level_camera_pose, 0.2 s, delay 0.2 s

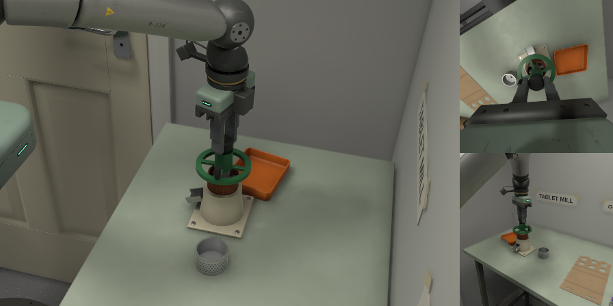R 13 631 843, 0 100 0, 55 0 84, 31. Camera 806, 2 62 79, 100 -4 0
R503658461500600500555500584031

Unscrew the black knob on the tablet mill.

R503658461500600500540500591000
